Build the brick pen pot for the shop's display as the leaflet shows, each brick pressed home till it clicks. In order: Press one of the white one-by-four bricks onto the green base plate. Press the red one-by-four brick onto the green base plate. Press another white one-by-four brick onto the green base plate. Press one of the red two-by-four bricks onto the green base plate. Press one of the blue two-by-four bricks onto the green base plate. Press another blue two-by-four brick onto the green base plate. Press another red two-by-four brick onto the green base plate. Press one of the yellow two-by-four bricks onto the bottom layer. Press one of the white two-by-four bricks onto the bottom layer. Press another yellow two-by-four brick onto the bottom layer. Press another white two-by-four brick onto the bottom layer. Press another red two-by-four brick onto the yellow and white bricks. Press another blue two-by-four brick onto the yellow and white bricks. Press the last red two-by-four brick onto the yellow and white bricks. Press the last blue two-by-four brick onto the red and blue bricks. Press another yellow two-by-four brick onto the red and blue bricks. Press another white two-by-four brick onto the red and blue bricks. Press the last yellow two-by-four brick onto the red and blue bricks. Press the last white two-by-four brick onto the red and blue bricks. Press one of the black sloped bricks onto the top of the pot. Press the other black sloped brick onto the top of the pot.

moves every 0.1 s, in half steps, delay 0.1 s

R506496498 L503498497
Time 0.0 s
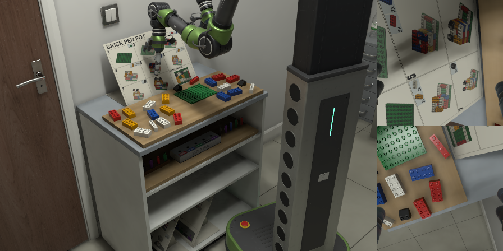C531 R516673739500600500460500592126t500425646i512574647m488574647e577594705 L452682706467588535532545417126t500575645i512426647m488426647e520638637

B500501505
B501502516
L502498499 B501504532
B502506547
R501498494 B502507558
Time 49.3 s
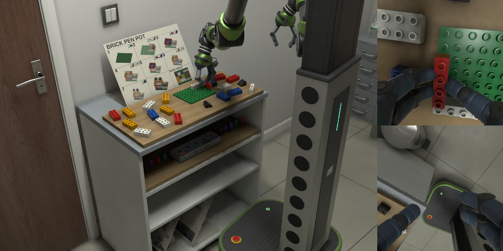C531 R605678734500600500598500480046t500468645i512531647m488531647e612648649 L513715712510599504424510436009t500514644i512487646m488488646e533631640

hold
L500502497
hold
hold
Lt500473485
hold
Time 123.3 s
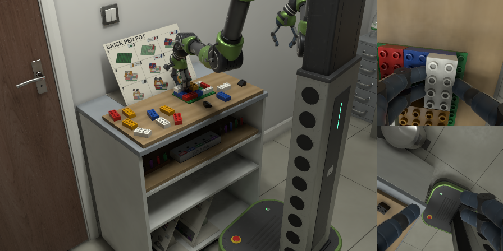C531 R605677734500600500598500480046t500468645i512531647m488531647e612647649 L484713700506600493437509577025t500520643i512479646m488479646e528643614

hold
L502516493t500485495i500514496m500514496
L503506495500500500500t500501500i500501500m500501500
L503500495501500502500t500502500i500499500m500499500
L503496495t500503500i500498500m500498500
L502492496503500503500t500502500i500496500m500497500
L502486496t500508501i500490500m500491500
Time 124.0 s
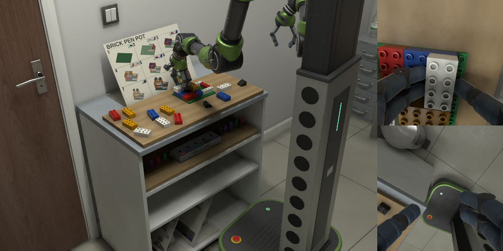C531 R604678734500600500598500480046t500468645i512531647m488531647e612648649 L484713700505600493437509577030t500524643i512477646m488476646e528644612

L499472493501496502500t500513502i500489500m500489500
L487458485501488502500t500511502
L455456462501464502500t500505501
L421460436501440504500
L394474416501418504500
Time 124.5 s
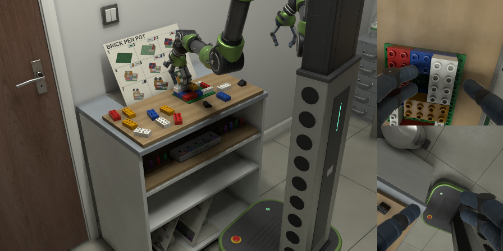C531 R605677734500600500598500480046t500468645i512531647m488531647e612648649 L480707697504600495430507571053t500536645i512466646m488466646e528645610

L381484404501408504500
L376494400501404504500
L374496399501402504500
L374498399499402506500
L374500399500402503500
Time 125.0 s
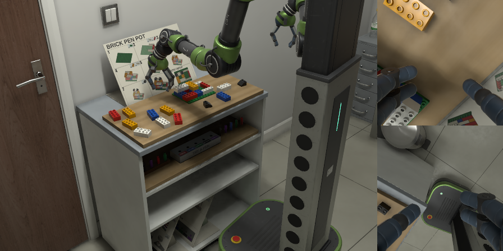C531 R605677734500600500598500480046t500468645i512531647m488531647e612648649 L457704679505600499402505517053t500535645i512465646m488465646e523645608

L374500399500402503500
L376500400500404503500
L389500410500414503500
L408498423498428501500
L441498448498452501500
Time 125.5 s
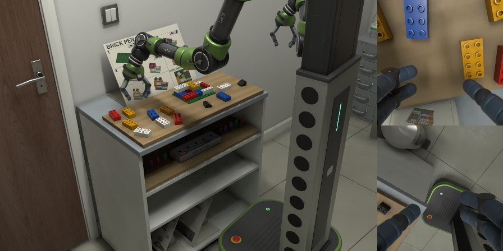C531 R604677734500600500598500480046t500468645i512531647m488531647e612648649 L433705660503600502411504455053t500535645i512465646m488465646e511640610

hold
hold
hold
hold
hold
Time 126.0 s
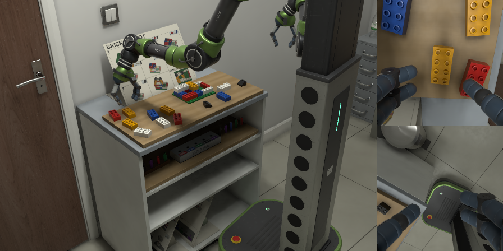C531 R605677734500600500598500480046t500468645i512531647m488531647e612648649 L428705656503600502419503441053t500535645i512465646m488465646e508639611

L500534500t500496500i500504500m500504500
L500564500m500505500
L502580499t500495500i500504500
L503572497t500496500i500504500m500505500
L503548497t500496500i500504500m500505500
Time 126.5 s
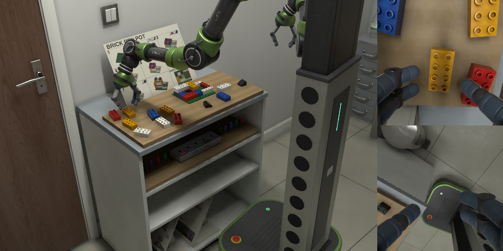C531 R604677734500600500598500480046t500468645i512531647m488531647e612648649 L428714656503600502419503441045t500531645i512469646m488469646e506638613

Lt500496500i500504500m500505500
Lt500496500i500504500m500505500
Lt500496500i500504500m500504500
L502500499t500496500i500504500m500504500
L502496499t500496500i500504500m500504500
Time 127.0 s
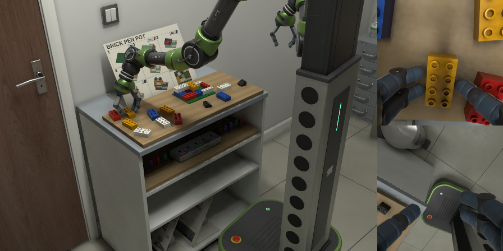C531 R604677734500600500598500480046t500468645i512531647m488531647e612648649 L428718655503600502419503441033t500525645i512475646m488476646e506637613

L502476499t500496500i500504500m500504500
L502458499t500501500i500504500m500499500
L502458499t500499500i500500501m500501500
Lt500487496i500508498m500510497
Lt500474489i500517494m500520493
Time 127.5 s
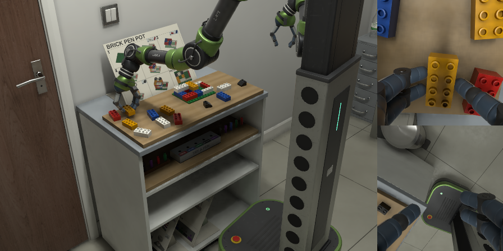C531 R604677734500600500598500480046t500468645i512531647m488531647e612648649 L428713656502600502419503441030t500524645i512477647m488477647e507638612

Lt500468483i500525489m500526489
Lt500470484i500525489m500526489
Li500527489m500528489
L504494499t500472486
L523480509
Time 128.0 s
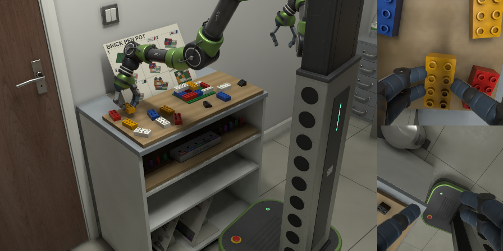C531 R604677734500600500598500480046t500468645i512531647m488531647e612648649 L428712656503600502419503441025t500520644i512478646m488478646e507638612

L548466523502500499500
L585462543500498497500
L615464560
L640474571500496497500
L649480576500496497500
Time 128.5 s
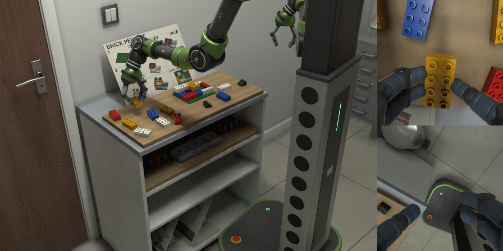C531 R604677734500600500598500480046t500468645i512531647m488531647e612648649 L441707663503600502420504441025t500520644i512478646m488478647e516642611

L653484578501496494500
L653486578
L653488578501498494500
L650490578501496494500
L636498569
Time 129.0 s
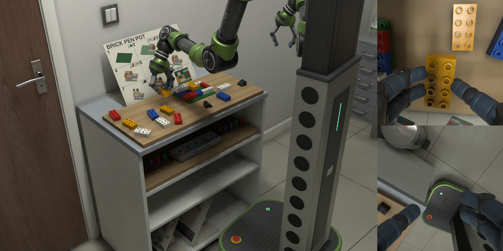C531 R605678734500600500598500480046t500468645i512531647m488531647e612648649 L470704678505600503421506439025t500520644i512478646m488478647e526643613

L613504557
L575506537
hold
hold
hold
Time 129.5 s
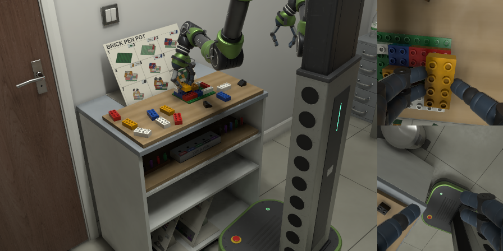C531 R605678734500600500598500480046t500468645i512531647m488531647e612648649 L488704688506600502422507438025t500520644i512478646m488478647e529643617

hold
L502498499502500499500
hold
Lt500472487i500527488m500528488
L500502497
L500514497
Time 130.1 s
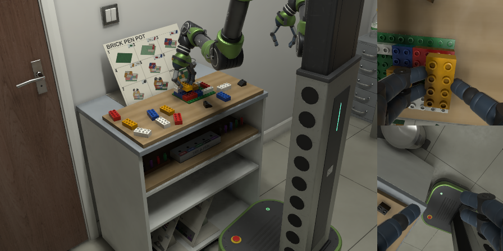C531 R605678734500600500598500480046t500468645i512531647m488531647e612648649 L488704688507600503422508438025t500520644i512478646m488478646e529643617

L499526498503498500500
L497532500
L497530500
L499524498
L499520498
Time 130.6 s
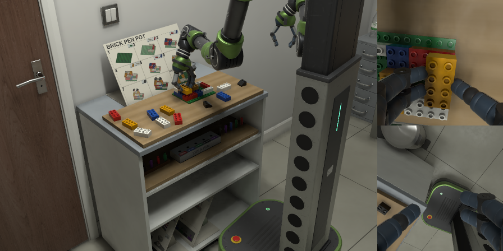C531 R605678734500600500598500480046t500468645i512531647m488531647e612648649 L488709688507600504422508437025t500520644i512478646m488478646e529643617

hold
hold
hold
L502502499
hold
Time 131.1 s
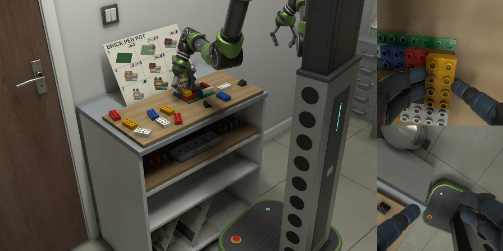C531 R605678734500600500598500480046t500468645i512531647m488531647e612648649 L488711688507600504422508437025t500520644i512478646m488478646e529643617

hold
L502508496502500499500
L501514494
L501520492502500496500
L501526492502500496500
L501530489
L501532489t500470485i500525490m500527489
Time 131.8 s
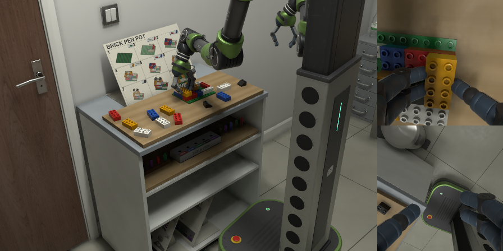C531 R605678734500600500598500480046t500468645i512531647m488531647e612647649 L488712688509599506423511438025t500520644i512478646m488478646e528643617

hold
L502528490
hold
L504526492497500497500
hold
hold
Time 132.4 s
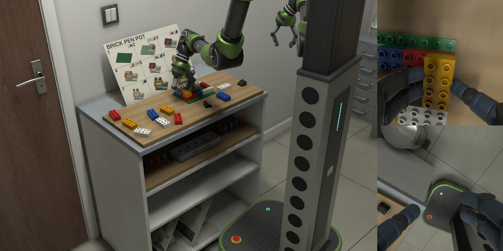C531 R605678734500600500598500480046t500468645i512531647m488531647e612648649 L487713688509599507423511438024t500518643i512477646m488477646e528643616

L503514495497500500500t500479491i500521494m500522493
L503504497t500493498i500507499m500508499
L504498499497500503500t500501500i500499500m500499500
L503494500495500504500t500502500i500498500m500498500
L503492500t500503500i500497500m500497500
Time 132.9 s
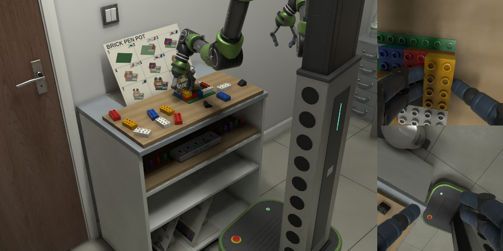C531 R604678734500600500598500480046t500468645i512531647m488531647e612648649 L487712688509599505423510437029t500521643i512475646m488475647e528643617

L503486500t500503500i500496500m500496500
L501472494t500512501i500491500m500491500
L493458482498498501500t500513502
L474456446498490501500
L453462409498482501500
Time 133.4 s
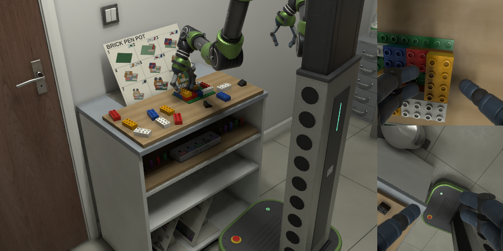C531 R605677734500600500598500480046t500468645i512531647m488531647e612648649 L486707686507600504423508436050t500534645i512466646m488466647e529643615

L439476379498476501500
L432486364498474501500
L429494359497472503500
L428498357497472503500
L428500357498472504500
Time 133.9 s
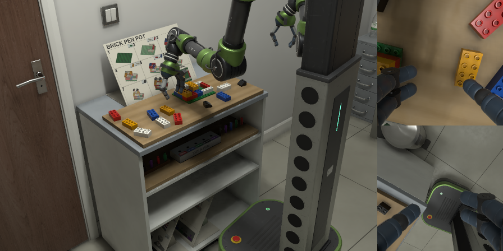C531 R605677734500600500598500480046t500468645i512531647m488531647e612648649 L473704661506600504435507424053t500535645i512465646m488465647e530647601

L428502357498472504500
L431502357497472503500
L431502357497472503500
L428500357497472503500
L431502360497472505500
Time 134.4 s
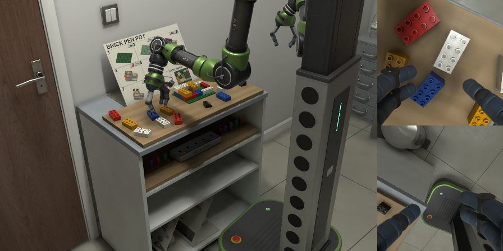C531 R604677734500600500598500480046t500468645i512531647m488531647e612648649 L459704633504600505451506413053t500535645i512465646m488465647e533649591

L436500373497474505500
L447500396497480503500
L467500432497486503500
L482500463
hold
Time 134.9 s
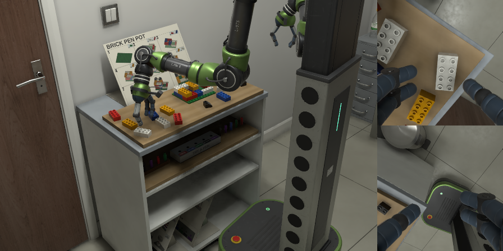C531 R604677734500600500598500480046t500468645i512531647m488531647e612648649 L449705614502600504463504407053t500535645i512465646m488465647e532649589

hold
L502498499500500500500
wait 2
L500532497t500496500i500504500m500504500
L500564497i500505500m500505500
L500580497t500495500m500505500
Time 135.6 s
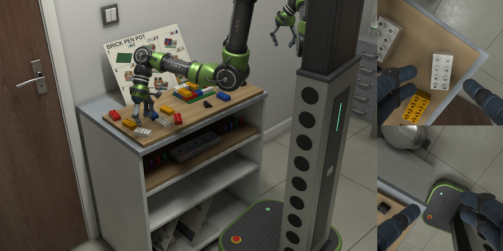C531 R604677734500600500598500480046t500468645i512531647m488531647e612648649 L449707614501600503463504407050t500534645i512467646m488467647e532649589

L502574499t500496500i500505500m500505500
L502550499t500496500i500505500m500505500
Lt500496500i500505500m500505500
Lt500496500i500505500m500505500
Lt500496500i500504500m500505500
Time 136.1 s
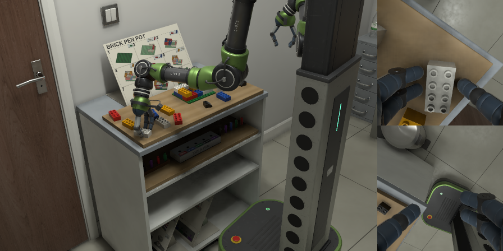C531 R604677734500600500598500480046t500468645i512531647m488531647e612648649 L449718614502600503463504407037t500528645i512474646m488474647e531649590

Lt500496500i500504500m500505500
L503496500t500496500i500504500m500505500
L502476499t500496500i500504500m500505500
L502456499t500501500i500501500m500500499
L500458500t500488496i500508497m500510496
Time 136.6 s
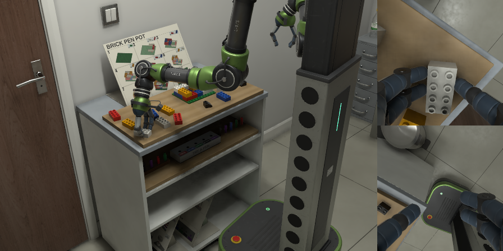C531 R604677734500600500598500480046t500468645i512531647m488531647e612648649 L449717614502600503463504407029t500524646i512478647m488479647e531649589

L502472499t500476490i500518494m500519493
Lt500467483i500525489m500526489
Lt500469485i500524490
Li500525490
Lt500471486m500526489
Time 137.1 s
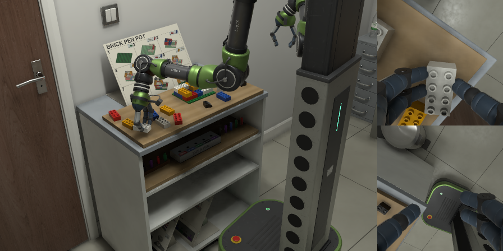C531 R604677734500600500598500480046t500468645i512531647m488531647e612648649 L449712614502600503463504407025t500521644i512479646m488479646e532649589

L503496503500502500500
L514482520500516500500
L529466541498534501500
L550462576498560501500
L570466606498582501500
L584476626498598501500
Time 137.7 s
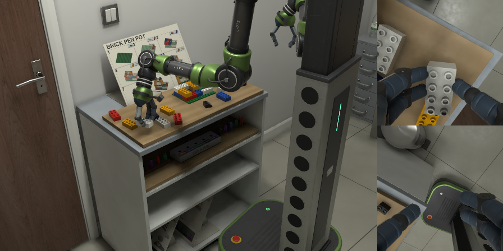C531 R604677734500600500598500480046t500468645i512531647m488531647e612648649 L453708621502600502445503416025t500521644i512479646m488479646e536649588

L590482633498604501500
L591486638498608501500
L591488638500608500500
L592490639499610498500
L592490639500610497500
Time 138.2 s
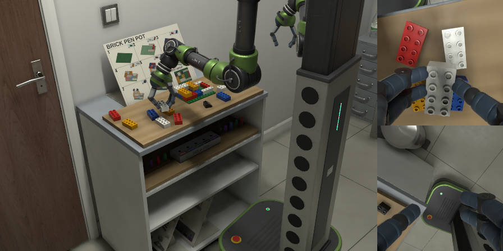C531 R604678734500600500598500480046t500468645i512531647m488531647e612648649 L470705648502600499404501472025t500521644i512479646m488479646e540649586

L592488639499610496500
L592488639499610496500
L592490639501610494500
L591494638501606494500
L579504624501594494500
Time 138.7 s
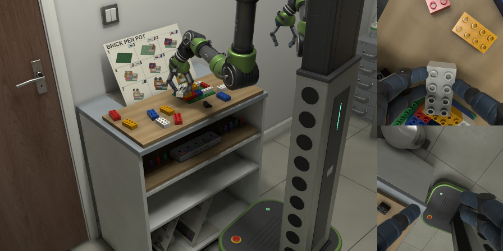C531 R604678734500600500598500480046t500468645i512531647m488531647e612648649 L488703675502600495411504545025t500521644i512479646m488479646e538649592

L566510601501578494500
L544512565502552496500
hold
hold
hold
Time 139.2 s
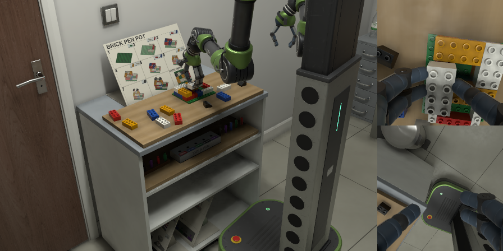C531 R605678734500600500598500480046t500468645i512531647m488531647e612648649 L498704691502600494437506577025t500521644i512479646m488479646e536648599

hold
L502500499502500499500
hold
L502502499
L500514497
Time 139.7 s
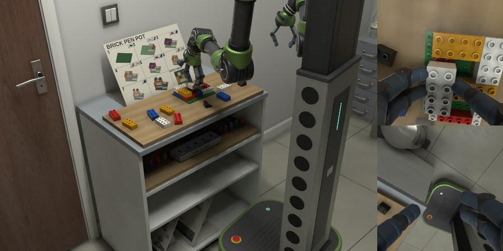C531 R605678734500600500598500480046t500468645i512531647m488531647e612648649 L498705691502600495438506578025t500521644i512479646m488479646e536648599

L500526497500502497500
L499532498
L496530498
L496526498500500500500i500526489
L499520498
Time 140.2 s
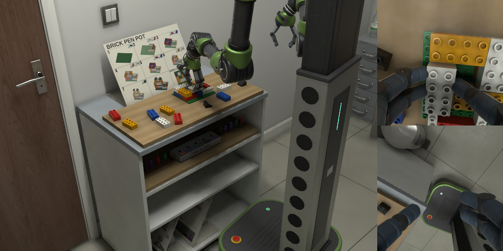C531 R605678734500600500598500480046t500468645i512531647m488531647e612648649 L498710691504600494438507578025t500521644i512479646m488479646e536648599

hold
hold
hold
hold
L502508499495500504500
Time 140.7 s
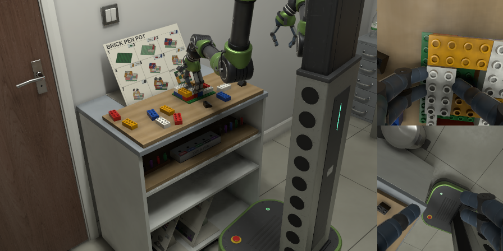C531 R605678734500600500598500480046t500468645i512531647m488531647e612648649 L498711691503600494438506578025t500521644i512479646m488479646e536648600

L502516499492500506500
L503522497488500510500
L502528496485500510500
L503532495t500472487
L502534493491500505500t500471486i500525490m500526490
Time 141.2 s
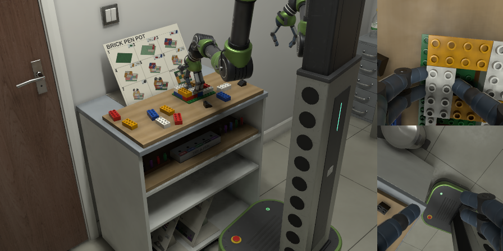C531 R605677734500600500598500480046t500468645i512531647m488531647e612647649 L498713691498599488438508578025t500520643i512479646m488479645e536647603

L501532492
hold
hold
hold
L502516493500500497500t500479491i500520493m500521493
L502504493503500495500t500493498i500507499m500508499
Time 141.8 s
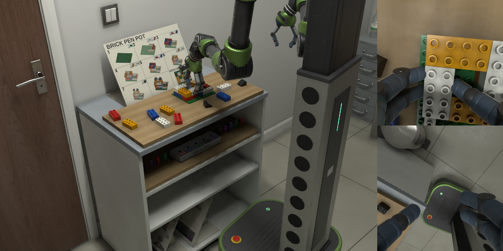C531 R605678734500600500598500480046t500468645i512531647m488531647e612648649 L498713692497599487438508578024t500519642i512478646m488478646e536647603

L501498494508500491500t500501500i500499500m500499500
L501494494511500491500t500502500i500498500m500498500
L502492496511500491500t500502500i500497500m500497500
L501486494509500492500t500503500i500496500m500496500
L500468490506496495500t500512501i500490500m500490500
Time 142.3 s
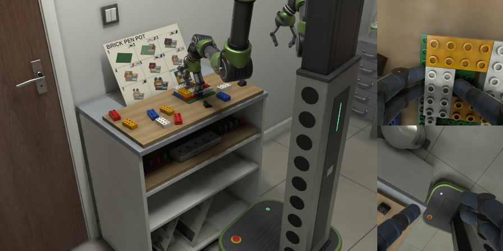C531 R604678734500600500598500480046t500468645i512531647m488531647e612648649 L498712691502600492438507578031t500523643i512475646m488475646e536648600

L494450477504488499500t500514502
L479450434501464502500t500510502
L464460387503436503500
L451476351503414503500
L445490330503402503500
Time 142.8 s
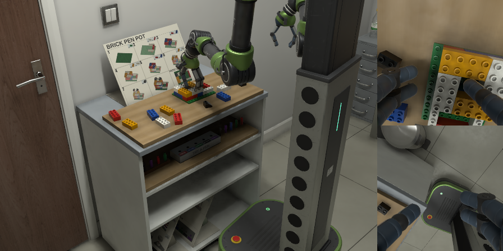C531 R605678734500600500598500480046t500468645i512531647m488531647e612648649 L494705681504600496423506564053t500536645i512466646m488466646e539649590

L442498324503398503500
L444502326500398503500
L451504343500408503500
L459504370500424503500
L472504414498450501500
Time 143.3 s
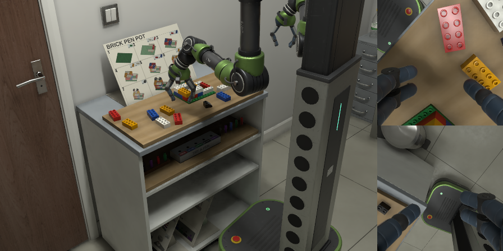C531 R604677734500600500598500480046t500468645i512531647m488531647e612648649 L484704648504600500400504503053t500536645i512466646m488466646e548649575

L486502452498472501500
hold
hold
hold
hold
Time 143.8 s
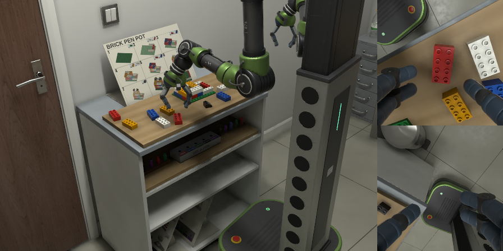C531 R604677734500600500598500480046t500468645i512531647m488531647e612648649 L481704640504600501401504486053t500536645i512466646m488466646e549648574

L499534498t500496500i500504500m500504500
L497566497i500505500
L499582496t500495500m500504500
L500574497t500496500i500505500m500504500
L500550497t500496500i500505500m500504500
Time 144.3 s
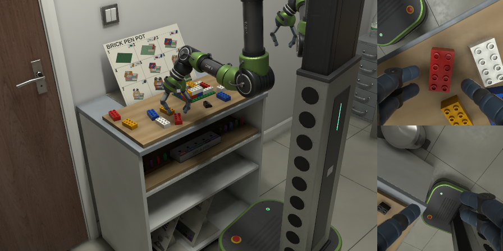C531 R605677734500600500598500480046t500468645i512531647m488531647e612648649 L481714640504600500401504486045t500532645i512470646m488469646e549649575

Lt500496500i500505500m500504500
Lt500496500i500505500m500504500
L502502499t500496500i500504500m500504500
Lt500496500i500504500m500504500
L502496499t500496500i500504500m500504500
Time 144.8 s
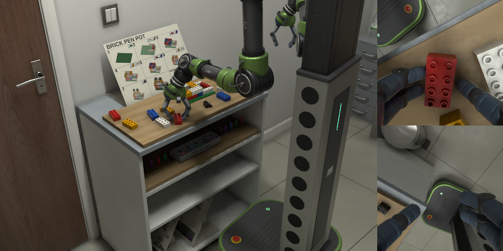C531 R605677734500600500598500480046t500468645i512531647m488531647e612648649 L481718640504600501401504486033t500526645i512476646m488475646e549649575

L502476499t500496500i500504500m500504500
L502456499t500501500i500499500m500504500
L502458499t500499500i500501500m500499500
L502472499t500487496i500510497m500508498
Lt500474489i500520493m500517494
